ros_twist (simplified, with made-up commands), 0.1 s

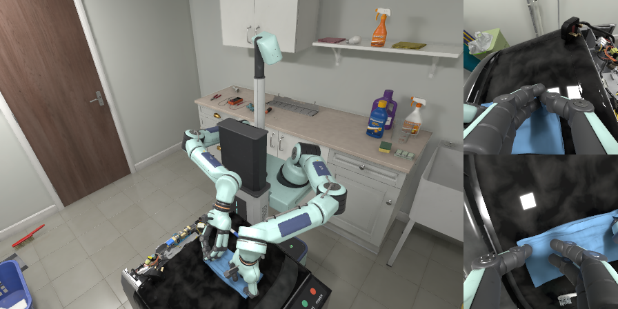R -580 -356 982, 1 19 -98, 31 93 18, 30, tips 0 -27 176, 15 26 178, -15 26 178. L -601 -204 1022, -62 -15 -77, -4 99 -16, 0, tips 0 8 177, 15 -1 177, -15 -9 179. Camera -961 -733 1869, 59 60 -54, 69 -73 -6

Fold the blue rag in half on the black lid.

right_twist: {linear: {x: 0.000, y: 0.000, z: 0.000}, angular: {x: 0.00, y: 0.00, z: 0.00}}
right_gripper: {position: 0.033}
right_thumb: {thumb_x: 0.000, thumb_y: 0.000, thumb_z: 0.000}
right_index: {index_x: 0.000, index_y: 0.000, index_z: 0.000}
right_middle: {middle_x: 0.000, middle_y: 0.000, middle_z: 0.000}
left_twist: {linear: {x: 0.006, y: 0.002, z: -0.001}, angular: {x: 0.00, y: 0.00, z: 0.00}}
left_gripper: {position: 0.000}
left_thumb: {thumb_x: 0.000, thumb_y: 0.000, thumb_z: 0.000}
left_index: {index_x: 0.000, index_y: 0.000, index_z: 0.000}
left_middle: {middle_x: 0.000, middle_y: 0.000, middle_z: 0.000}
